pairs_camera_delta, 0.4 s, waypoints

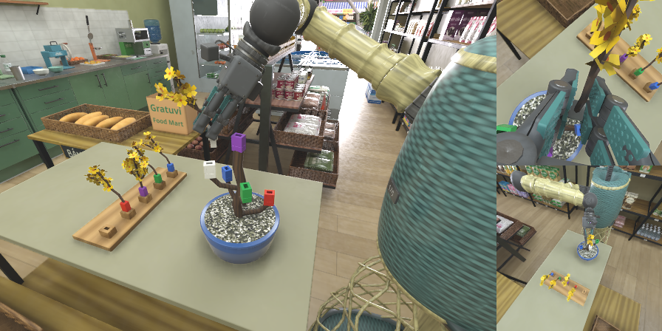R -84 -83 488, -56 74 36, -16 -53 83, 15. Base. Camera 1375, 0 -85 -53

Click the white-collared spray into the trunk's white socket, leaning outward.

position x=-8 y=+32 z=-10 rotation rx=-0.2 ry=-0.1 rz=+0.0 grip=-6 | base forward=+0 left=+0 turn_left=+0.0
